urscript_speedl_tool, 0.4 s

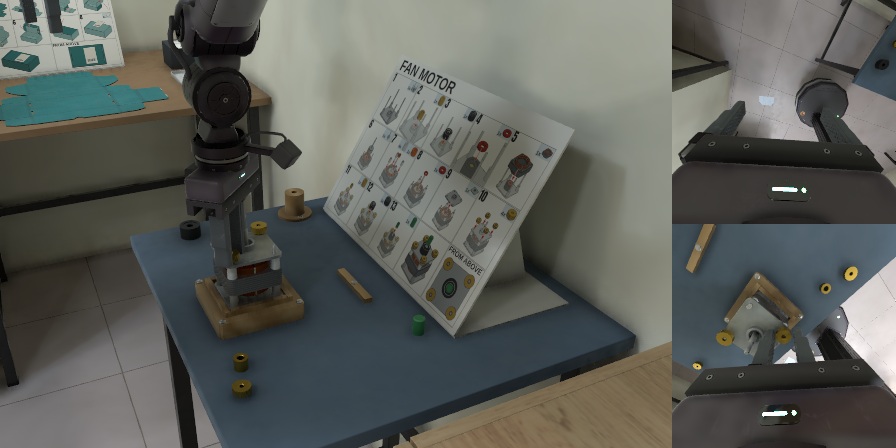R -135 433 770, 0 100 0, -29 0 -96, 27. L -515 237 1242, 0 100 0, 66 0 -76, 110. Base. Camera 546, 0 46 89, 100 0 0

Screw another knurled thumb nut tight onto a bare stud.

speedl(in_tool([0.000, 0.000, 0.000, 0.00, 0.00, 0.00]), a=5) # right
rq_move(255) # right
speedl(in_tool([0.000, 0.000, 0.000, 0.00, 0.00, 0.00]), a=5) # left
rq_move(0) # left
set_base([0.000, 0.000, 0.000])
